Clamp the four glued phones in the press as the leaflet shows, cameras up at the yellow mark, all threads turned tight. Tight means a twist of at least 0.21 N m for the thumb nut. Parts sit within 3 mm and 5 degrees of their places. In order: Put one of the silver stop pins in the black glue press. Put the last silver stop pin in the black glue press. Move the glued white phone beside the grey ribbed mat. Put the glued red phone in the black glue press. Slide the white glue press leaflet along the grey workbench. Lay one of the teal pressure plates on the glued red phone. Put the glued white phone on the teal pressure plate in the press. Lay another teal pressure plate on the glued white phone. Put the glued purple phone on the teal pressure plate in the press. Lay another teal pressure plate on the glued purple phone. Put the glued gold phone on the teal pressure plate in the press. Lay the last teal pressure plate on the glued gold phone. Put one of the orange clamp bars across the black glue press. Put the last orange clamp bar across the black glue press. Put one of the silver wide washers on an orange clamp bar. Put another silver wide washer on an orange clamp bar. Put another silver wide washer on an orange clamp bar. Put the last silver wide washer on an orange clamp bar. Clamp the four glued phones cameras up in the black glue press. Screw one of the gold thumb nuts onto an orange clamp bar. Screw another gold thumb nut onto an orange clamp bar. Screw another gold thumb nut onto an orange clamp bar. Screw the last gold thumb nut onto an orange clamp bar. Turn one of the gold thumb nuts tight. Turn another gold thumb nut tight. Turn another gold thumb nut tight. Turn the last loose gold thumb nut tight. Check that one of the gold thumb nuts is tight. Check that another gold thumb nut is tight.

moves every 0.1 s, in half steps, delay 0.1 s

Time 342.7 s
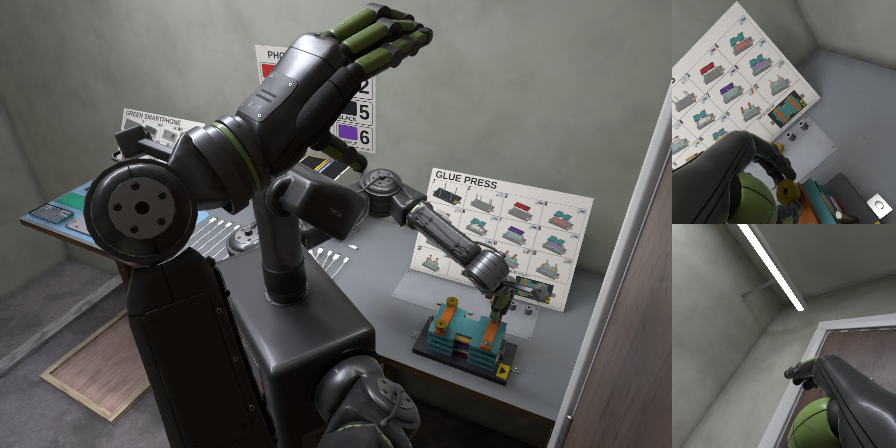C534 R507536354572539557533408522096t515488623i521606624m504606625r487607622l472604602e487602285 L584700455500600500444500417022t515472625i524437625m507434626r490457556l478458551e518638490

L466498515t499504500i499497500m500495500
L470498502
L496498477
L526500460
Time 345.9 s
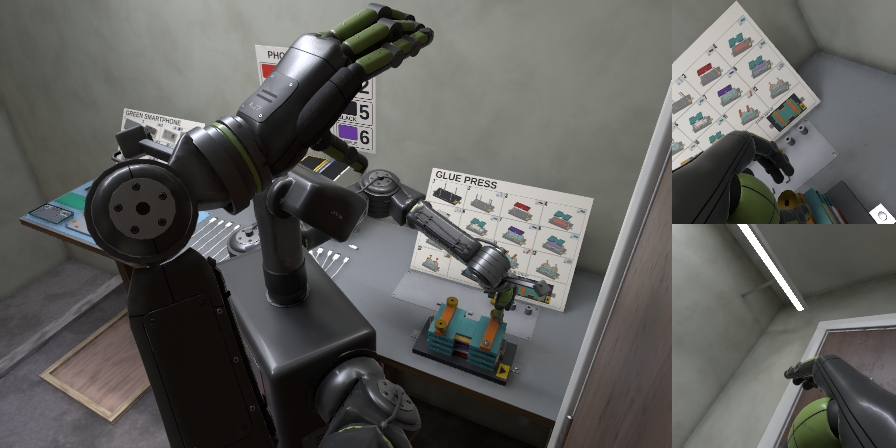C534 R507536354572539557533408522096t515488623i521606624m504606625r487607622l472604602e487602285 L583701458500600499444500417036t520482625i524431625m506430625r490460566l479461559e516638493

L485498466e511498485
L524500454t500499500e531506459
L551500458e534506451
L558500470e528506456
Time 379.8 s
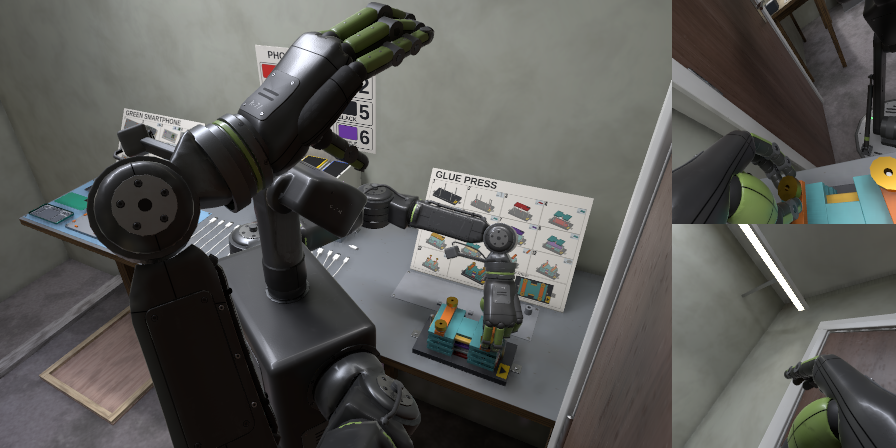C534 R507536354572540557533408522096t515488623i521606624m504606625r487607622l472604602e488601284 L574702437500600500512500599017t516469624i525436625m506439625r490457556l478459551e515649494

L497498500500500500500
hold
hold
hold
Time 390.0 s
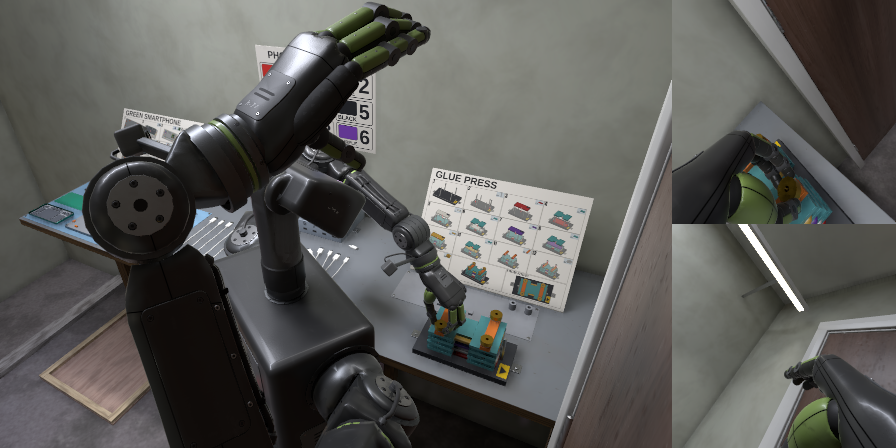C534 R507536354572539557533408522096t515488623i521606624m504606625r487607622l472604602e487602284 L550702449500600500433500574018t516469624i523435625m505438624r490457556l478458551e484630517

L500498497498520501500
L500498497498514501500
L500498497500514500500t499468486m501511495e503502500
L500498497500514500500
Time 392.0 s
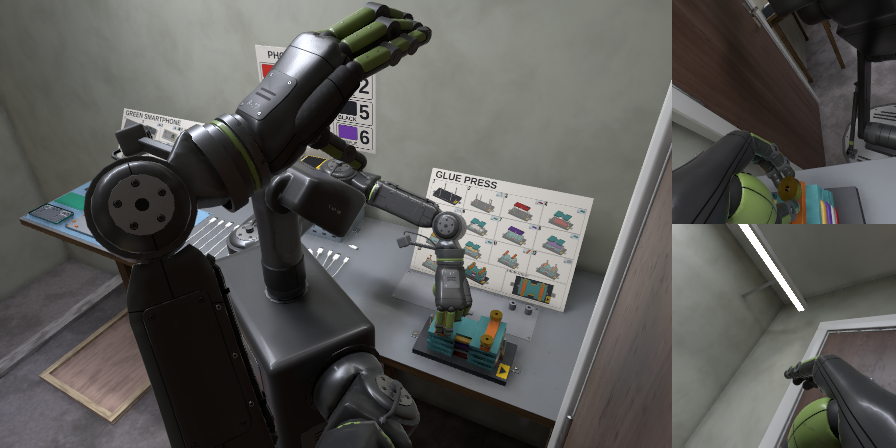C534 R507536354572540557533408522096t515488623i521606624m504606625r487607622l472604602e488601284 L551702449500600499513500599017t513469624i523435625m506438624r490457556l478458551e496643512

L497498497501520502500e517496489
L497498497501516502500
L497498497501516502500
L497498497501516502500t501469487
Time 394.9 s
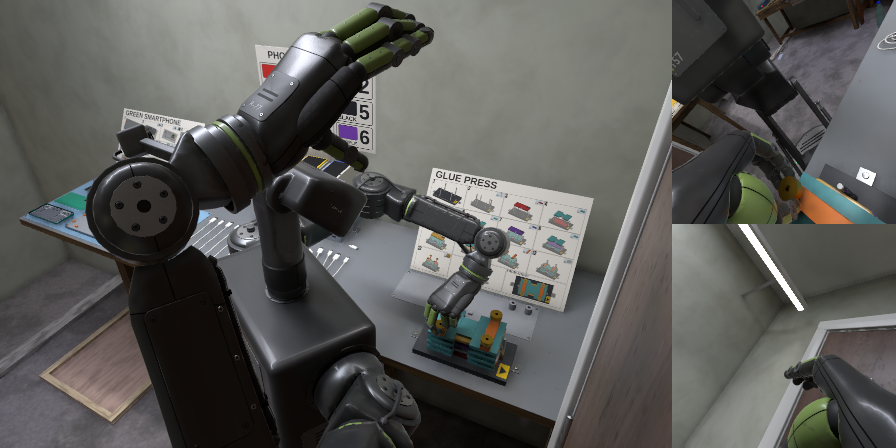C534 R507536354572540557533408522096t515488623i521606624m504606625r487607622l472604602e488601284 L551702448500600500586500551017t515469624i524435625m505439624r490457556l478458551e513643496

Lt500501500i500499500m500499500
Lt500503500i499497500m500497500
Lt500504500i499495500m500496500
L498498501t500508500i500491500m500490500r500501502l500501501
Lt500508500i500495500m501491501r500502506l501502506
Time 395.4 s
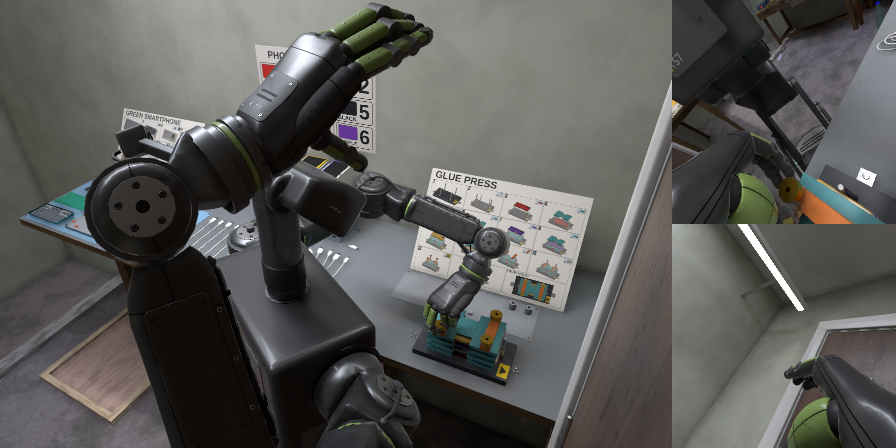C534 R507536354572539557533408522096t515488623i521606624m504606625r487607622l472604602e488601284 L550701448499600500586500550026t515474624i523431625m505436625r490457556l478458551e514643496

Lt500505500i500499500r500501505l500501504
Lt500501500r500502504l500501503
Lt500499500i500501500r500501505l500500502
hold
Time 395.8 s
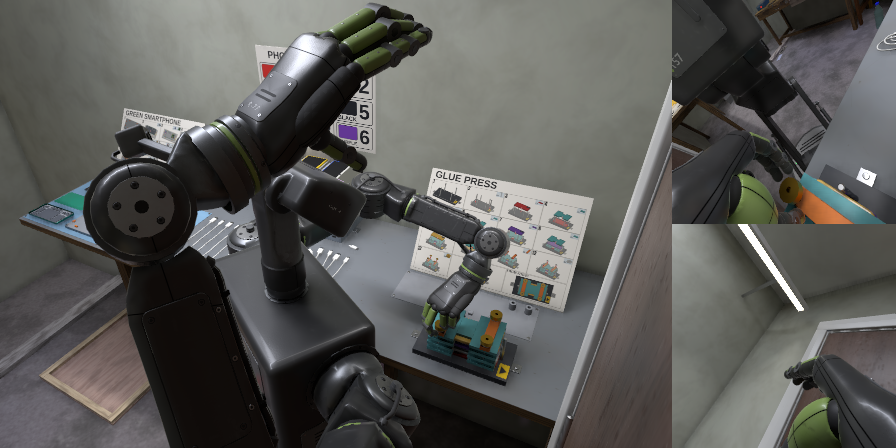C534 R507536354572539557533408522096t515488623i521606624m504606625r487607622l472604602e488601284 L551701448499600500586500550037t515480624i523428625m506428625r490460561l478460555e514643496

Lr500499503
Lr500500502l501500502
Li500499500r500500501
L498500504499478498500
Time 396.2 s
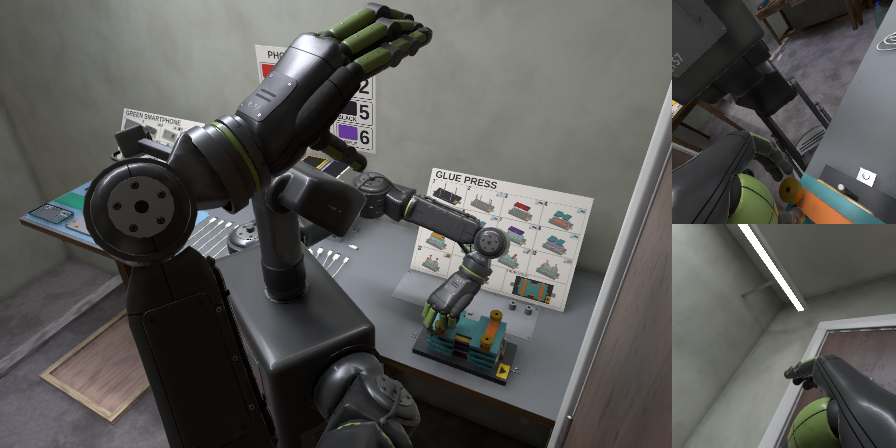C534 R507536354572539557533408522096t515488623i521606624m504606625r487607622l472604602e488601284 L551701448499600500586500550036t515479624i523428625m506428625r490460566l479460558e514643496

L497500505500446497500l500500501e467500538
L495498507499422498500
L497498505499412498500e441496557
L497500503499406498500
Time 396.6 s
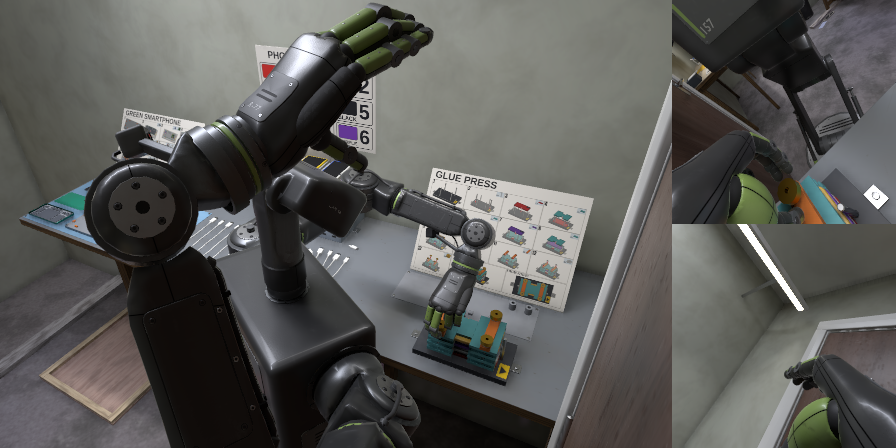C534 R507536354572540557533408522096t515488623i521606624m504606625r487607622l472604602e488601284 L550702449500600501551499586037t515479624i523427625m506428625r490460566l478460559e504643506

Re501500502 L498498501499404498500e430486551
L500498500497404500500
L501498502499404498500e437472534
L498498501499412498500
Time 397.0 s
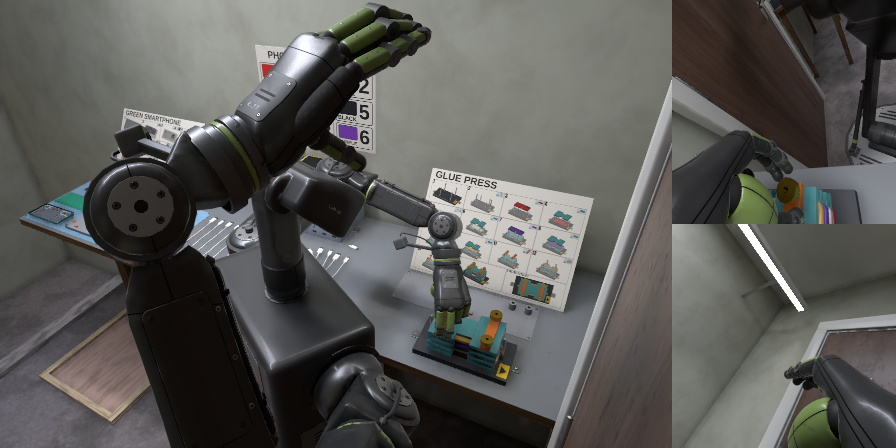C534 R507536354572539557533408522096t515488623i521606624m504606625r487607622l472604602e488601284 L550702449500600501482499598037t515479624i523427625m506428625r490460566l478460559e490639515

L498496501499422498500e463450512
L498498501499428498500e477436501
L500498500499436498500
L499500498498444501500e492468496
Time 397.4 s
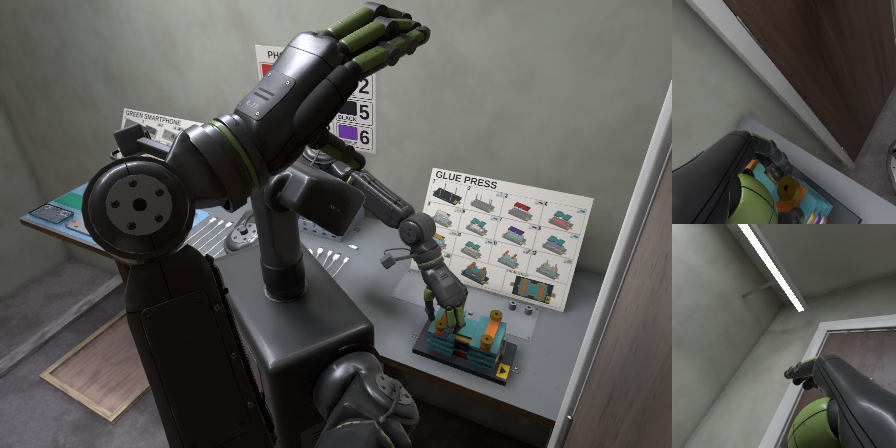C534 R507536354572539557533408522096t515488623i521606624m504606625r487607622l472604602e488601284 L550702449501600501434500575037t515479624i523427625m506428625r490460566l478460559e484627516

L499498498498446501500e492514506
L498500501500440500500e492554515
L501498502500428500500e500578513
L504498502499428498500e513570503
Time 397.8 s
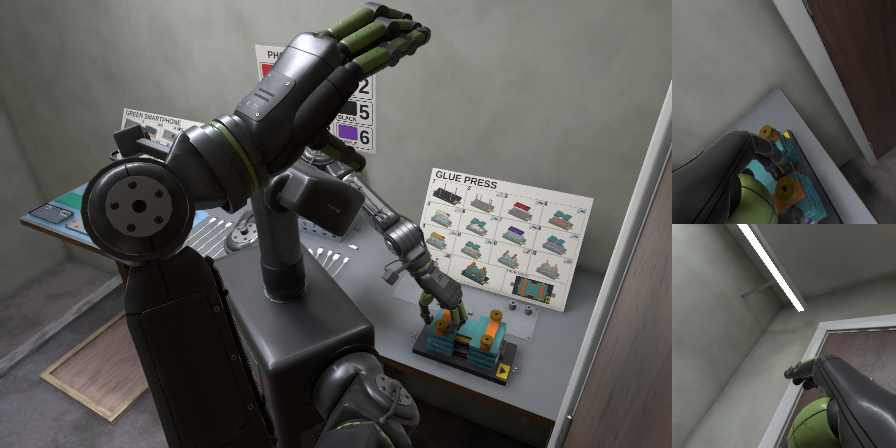C534 R507536354572539557533408522096t515488623i521606624m504606625r487607622l472604602e488601284 L549702449499600500408499539037t515479624i523427625m506428625r490460566l478460559e483636518

L504498502500456497500
L503498500
L502498499500498500500
L501500502
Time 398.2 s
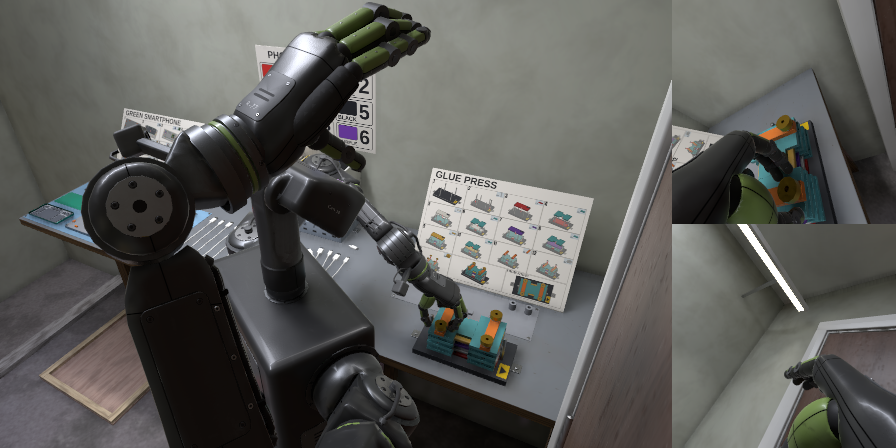C534 R507536354572539557533408522096t515488623i521606624m504606625r487607622l472604602e488601284 L550701449501600500402501520037t515479624i523427625m506428625r490460566l478460559e485641518

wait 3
L500500500
hold
hold
Lt500498500i500502500m500503500
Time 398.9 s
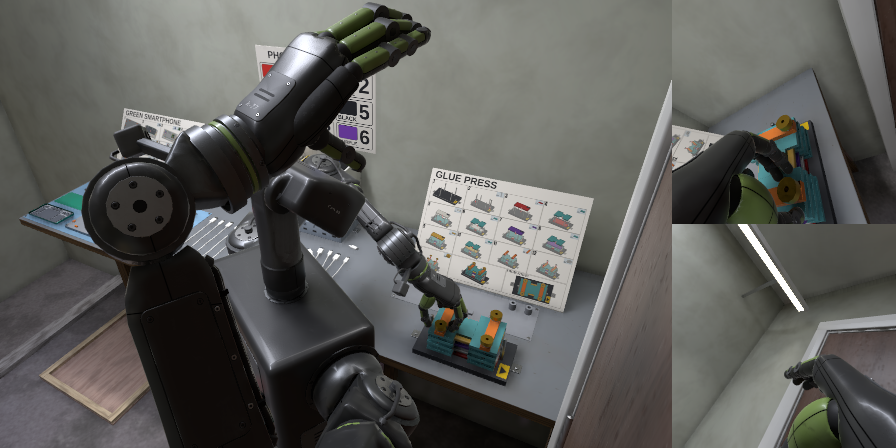C534 R507536354572539557533408522096t515488623i521606624m504606625r487607622l472604602e488601284 L550702449501600500402501520037t515479624i523427625m506428625r490460566l478460559e485641518

L501500502t500488500i500511500m500512500
Li500511500m500512500
Lt500489500i500512500m500511500
Lt500498499i500501499m500502498
Lt501486495i499506498m500507496r500499498l501500499
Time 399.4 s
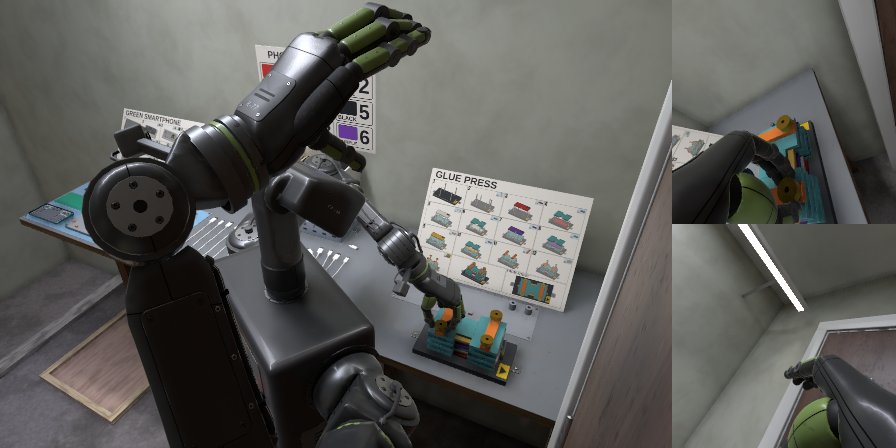C534 R507536354572539557533408522096t515488623i521606624m504606625r487607622l472604602e488601284 L550701449501600500402501520021t515472625i524436626m506436627r490460566l478460559e485641518

Lt503474489i498511495m499512493r500500497l501500497
Lt504469486i498515494m499515492
Lt504470488r500500497
L500498500500508500500t504470488i497517495m500517493r500500497l500500498
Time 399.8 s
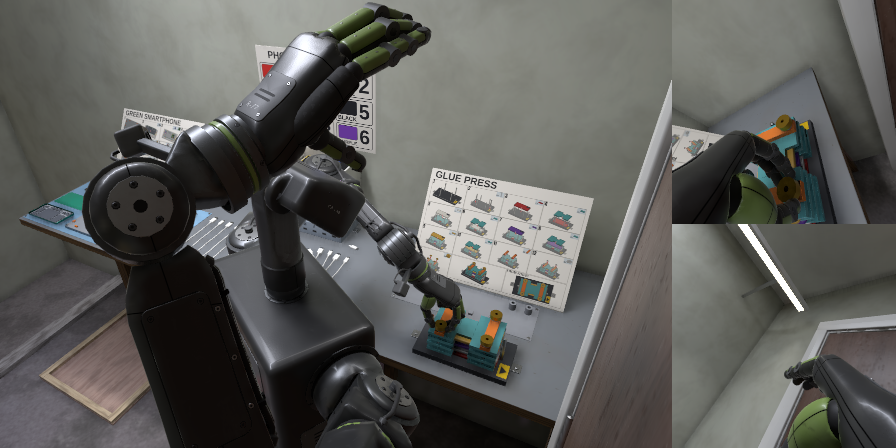C534 R507536354572539557533408522096t515488623i521606624m504606625r487607622l472604602e488601284 L550702449500600500402501520018t515469623i525436625m505437625r490460563l479460556e485641518

L501498502500518500500t504470487l500500498
L500498500500524500500t503474490i497514496m500514495r500500497l500499498
L500498500500526500500t501478492i498511496m500511495l500499498
L500498500500526500500i498512496m500511495r500499497l500499498
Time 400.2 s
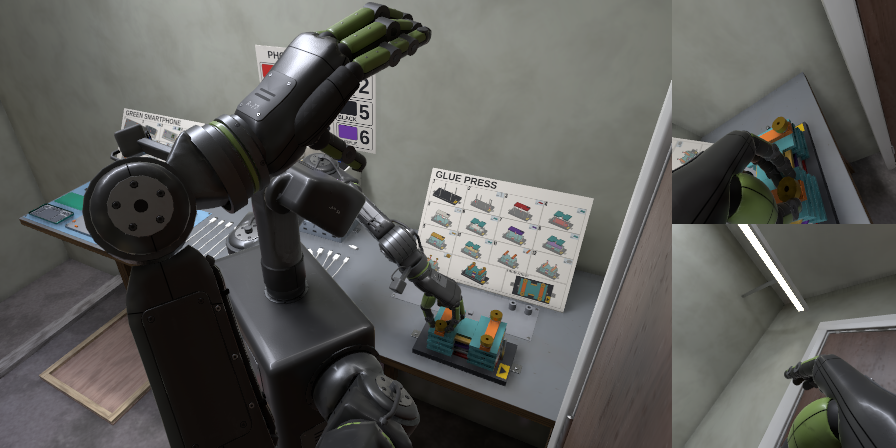C534 R507536354572539557533408522096t515488623i521606624m504606625r487607622l472604602e488601284 L550702449501600500405501533018t517469624i524436625m505438625r490460560l479460554e483640519

L499498498500526500500t500474490i497514495m500513494l500499498
L499498498500526500500t499471488i497516495m500514494r500499498l500499498
L499498498500526500500t498469487i497517494m500515493
L499498498500520500500r500499499
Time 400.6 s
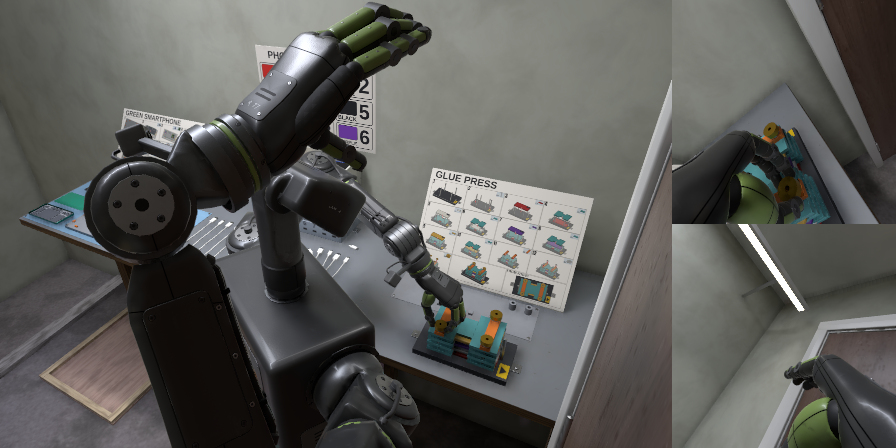C534 R507536354572540557533408522096t515488623i521606624m504606625r487607622l472604602e488601284 L550702449501600500413500550017t520469624i523436625m505439625r490459557l478458551e482639519

L497498497500514500500t496469487m500513494
L497498497498510501500t495470487r499499499
L497498497498510501500
L497498497500510500500t493470487r499499499
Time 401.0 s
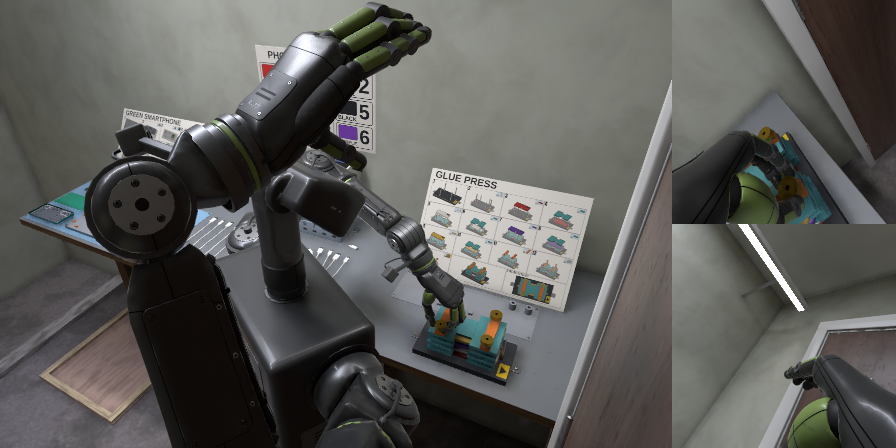C534 R507536354572540557533408522096t515488623i521606624m504606625r487607622l472604602e488601284 L550702450500600500418500558016t521469624i523435625m504439625r490458556l478458551e481638519

L497498497500510500500
L500498500500498500500
Lt491470487m502513494r500499500
hold
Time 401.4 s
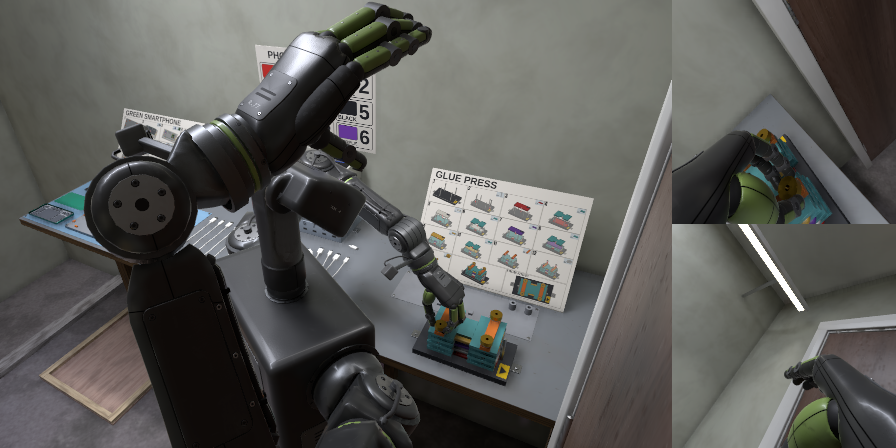C534 R507536354572539557533408522096t515488623i521606624m504606625r487607622l472604602e488601284 L550702450501600500419501559016t521468624i523435625m504440625r489458556l478458551e481638519

hold
Lt490470487
hold
Lt489470486m500513494
Lt495485495i499509497m500507497
Lt501500500i500500501m500501500
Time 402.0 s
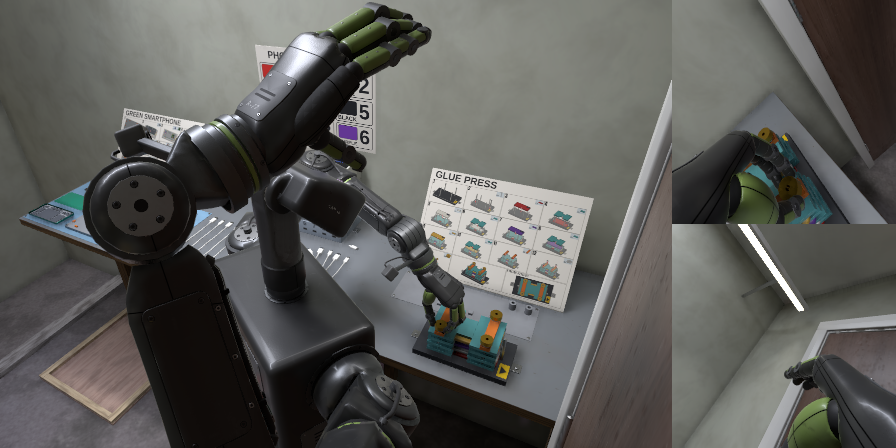C534 R507536354572539557533408522096t515488623i521606624m504606625r487607622l472604602e488601284 L550702450501600500419501558017t521469624i524435625m505439625r490457556l478458551e481638519

Lt500502500i500498500m500498500
Lt499504500i500496500m500496500
Lt497509500i500491499m501489500r500501502l500501501
Lt495509500m501489499r500500504l500500503
Lt495506500i500497500m501493500r500501504l500501504
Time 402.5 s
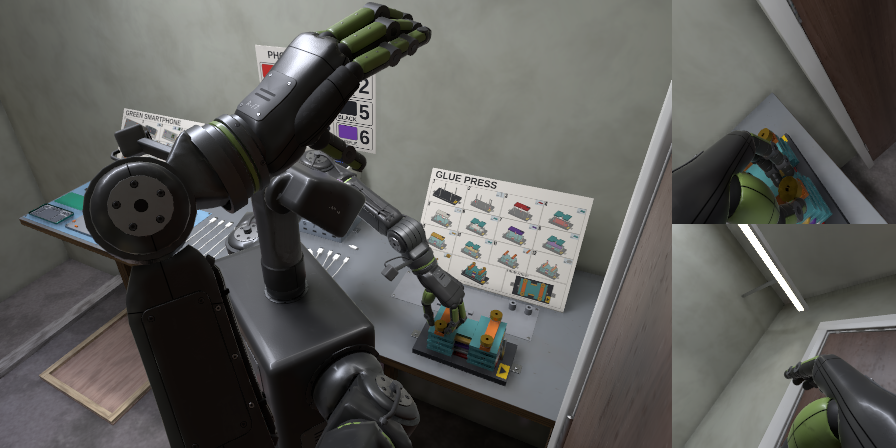C534 R507536354572539557533408522096t515488623i521606624m504606625r487607622l472604602e488601284 L550702449501600500419501559031t520476624i524428625m505431626r490458557l478459552e481638519

Lt496501500m501498500l501503504
Lm500501500r500503504l501502505
Lt499499500m500501500r500502504
Lr500501505
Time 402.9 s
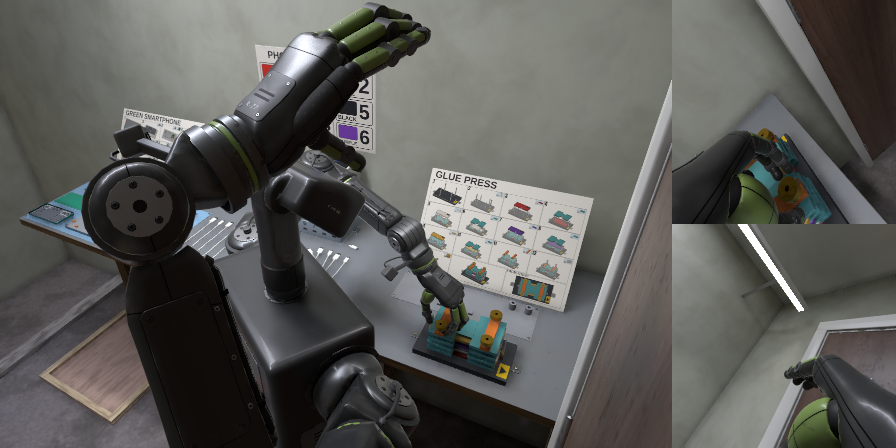C534 R507536354572539557533408522096t515488623i521606624m504606625r487607622l472604602e488601284 L550702449501600500419501559037t516479624i524427626m506427625r490460562l478461557e481638519

Lr500500502l500500502
Lr500500502
L500486500t499501500
L501462502500498500500
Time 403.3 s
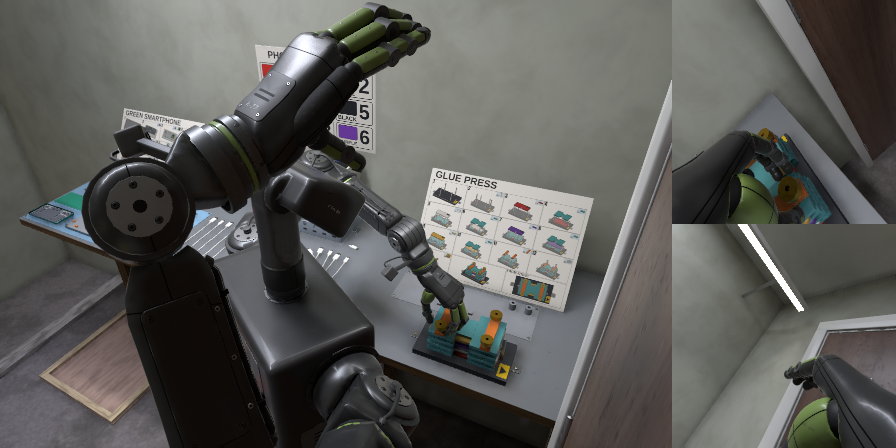C534 R507536354572539557533408522096t515488623i521606624m504606625r487607622l472604602e488601284 L550701449500600500419500559036t516479624i524427626m506427625r490460566l478461560e481638519

L505450509500480500500
L511456519500452500500
L516470528500428500500
L517488533500414500500e522488489
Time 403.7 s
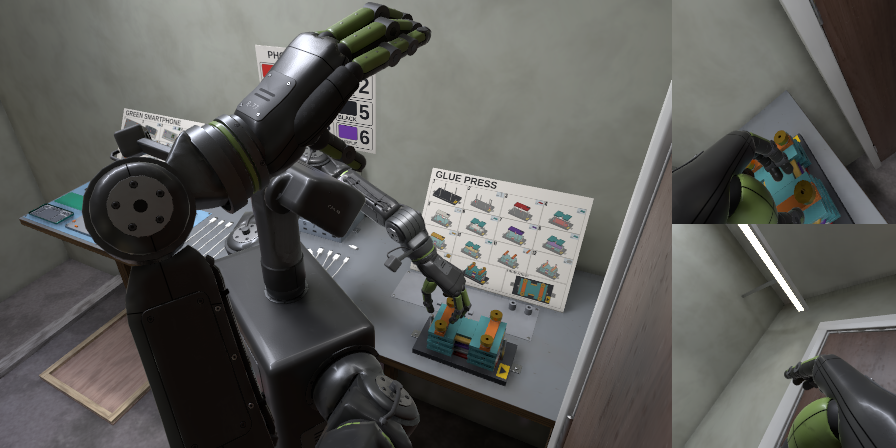C534 R507536354572539557533408522096t515488623i521606624m504606625r487607622l472604602e488601284 L552693452500600500408500538037t515479624i524427626m506427625r490460566l478461560e481634519

L521500535500408500500e538492484
L521504535500408500500e552496475
L521504535500408500500e561496467
L522504536501408502500e566496463
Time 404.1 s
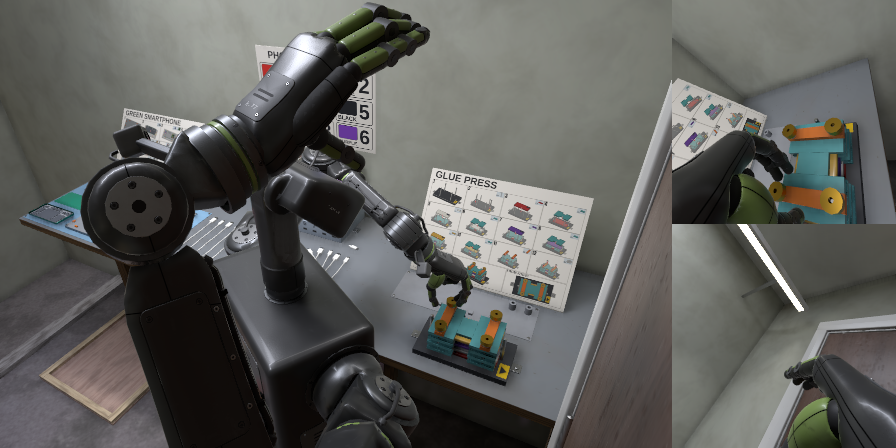C534 R507536354572539557533408522096t515488623i521606624m504606625r487607622l472604602e488602284 L556692459500600499404500472037t515479624i524427626m506427625r490460566l478461560e490632514

L521510535501412502500e564504462
L518522531501418502500e559516464
L512534524501436502500e547520469
L506542513503466500500
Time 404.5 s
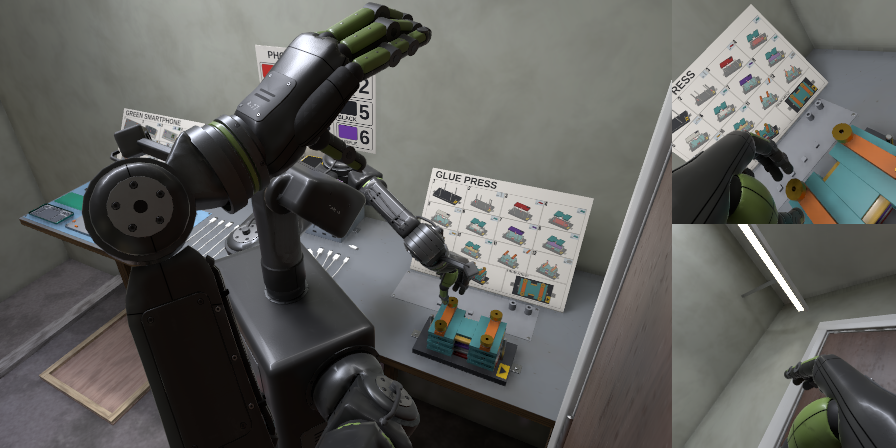C534 R507536354572539557533408522096t515488623i521606624m504606625r487607622l472604602e488601284 L560696466500600499439499421037t515479624i524427626m506427625r490460566l478461560e502635507

L499536506
L498518501500498500500
L498504501
hold
